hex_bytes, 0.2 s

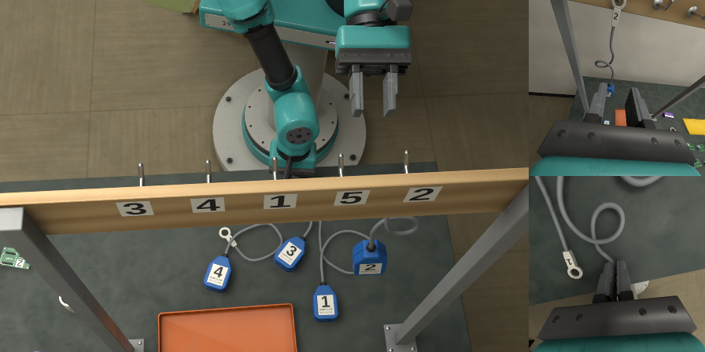R 84 1350 618, -1 98 -22, -100 0 5, 5. L 161 786 470, 0 25 -97, -100 2 0, 31. Camera 1379, 2 91 42, 100 -2 0

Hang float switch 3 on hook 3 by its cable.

8157FF78A8008297CAFFF800800800800800800AA4
